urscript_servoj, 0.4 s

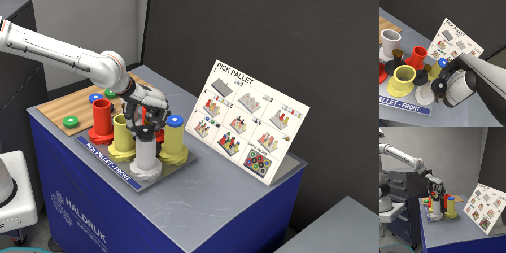R joints 12 -9 122 15 40 -50, 555 -30 198, 0 0 -100, 98 20 0, 51, tips 21 29 176, 34 102 178, 9 102 178, -15 61 79, -31 59 72. Torso joints 462. Base. Camera 166 -1123 1053, 36 72 -59, 91 -41 6
servoj([0.2083, -0.1532, 2.1362, 0.2579, 0.6936, -0.8796])
rq_move(160)
set_thumb([0.021, 0.029, 0.176])
set_index([0.034, 0.102, 0.178])
set_middle([0.009, 0.102, 0.178])
set_ring([-0.015, 0.061, 0.079])
set_little([-0.031, 0.059, 0.072])
set_torso([0.462])
set_base([0.000, 0.000, 0.0000])

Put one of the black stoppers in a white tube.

servoj([0.2077, -0.1452, 2.1291, 0.2633, 0.6969, -0.8924])
rq_move(187)
set_thumb([0.022, 0.045, 0.174])
set_index([0.033, 0.093, 0.176])
set_middle([0.009, 0.094, 0.176])
set_ring([-0.015, 0.062, 0.079])
set_little([-0.030, 0.059, 0.072])
set_base([0.000, 0.000, 0.0005])
